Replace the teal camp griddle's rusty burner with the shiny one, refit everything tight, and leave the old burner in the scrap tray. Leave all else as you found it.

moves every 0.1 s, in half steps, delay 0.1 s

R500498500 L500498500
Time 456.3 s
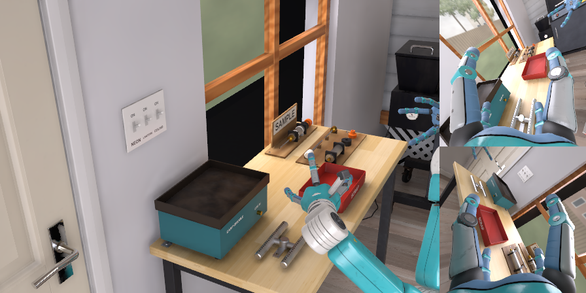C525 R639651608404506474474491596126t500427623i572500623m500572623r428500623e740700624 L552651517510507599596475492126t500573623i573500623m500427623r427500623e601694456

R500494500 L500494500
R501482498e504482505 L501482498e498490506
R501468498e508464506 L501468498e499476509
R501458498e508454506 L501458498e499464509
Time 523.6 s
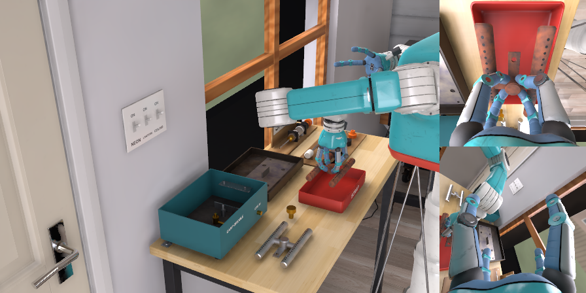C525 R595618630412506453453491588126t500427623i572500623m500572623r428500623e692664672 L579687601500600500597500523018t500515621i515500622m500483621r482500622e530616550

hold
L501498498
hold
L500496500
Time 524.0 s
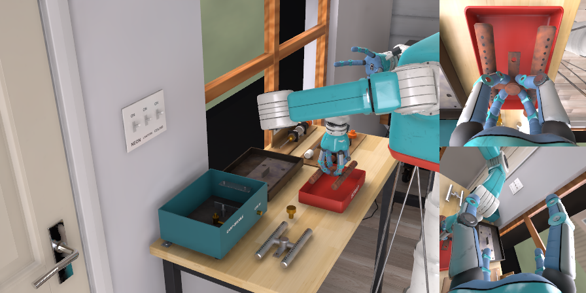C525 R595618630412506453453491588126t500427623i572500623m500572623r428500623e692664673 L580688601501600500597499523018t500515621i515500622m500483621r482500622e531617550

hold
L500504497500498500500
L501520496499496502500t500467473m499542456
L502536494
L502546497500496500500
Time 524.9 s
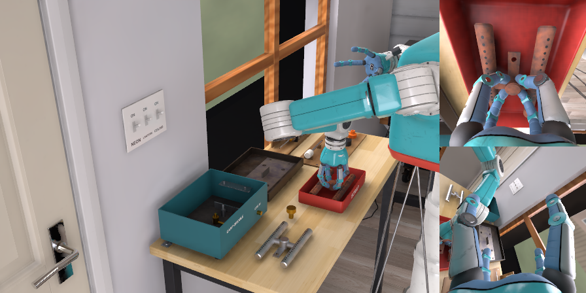C525 R595618630412506453453491588126t500427623i572500623m500572623r428500623e692664673 L580701600500600499597500526018t500515622i515500622m500483621r482500622e533625549

L501510498t500481489i473500483m499527482r528500482
Lt500499500i499500500m500501500r501500500
Lt500501500i501500500m500499500r499500500
Lt500502500i502500500m500498500r498500500
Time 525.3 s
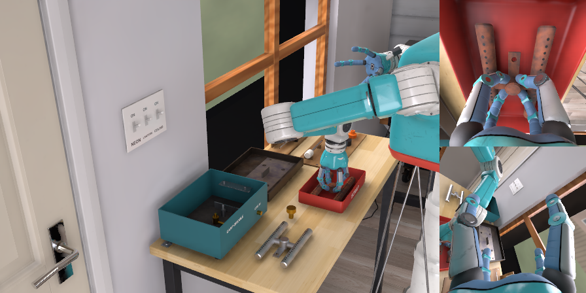C525 R595618630412506453453491588126t500427623i572500623m500572623r428500623e692664672 L580702600500600500597500526021t500517622i516500622m500482622r481500622e533625549

L501508498t500503499i503500499m500497500r497500500
hold
Lt500504500m500498500
Lt500502500i503500500r497500500
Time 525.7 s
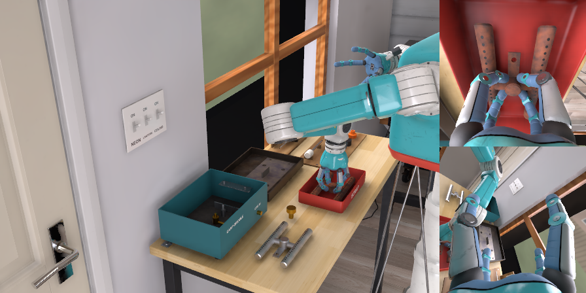C525 R595618630412506453453491588126t500427623i572500623m500572623r428500623e692664672 L580702600500600500597500525027t500520621i518500621m500480622r480500622e533625549

Lt500501500i503500501m500498500r496500501
Li504500501m500497500
Li504500502r495500502
Lt500499500m500497501
Li505500502
L501496498t500503501i510500502m500493502r491500502
L501480498t500504501i513500502m500492502r490500502
L500460497500490500500t500504501i512500502m500494502r490500502
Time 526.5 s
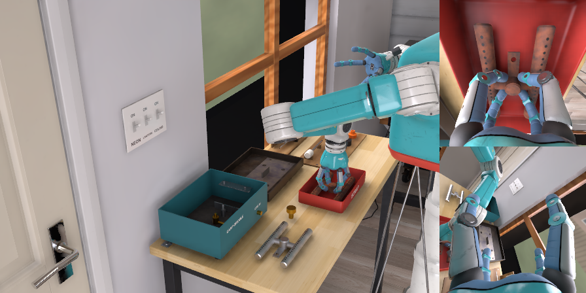C525 R595618630412506453453491588126t500427623i572500623m500572623r428500623e692664673 L580701600500600500597500525035t500523622i524500623m500475623r474500623e533625550

L497444493502474501500t500503501i504500501m500499501r498500501
L486444478502452501500i498500500m500501500r502500500
L469454454500434500500m500502500r504500500
L458470435500422500500r503500499
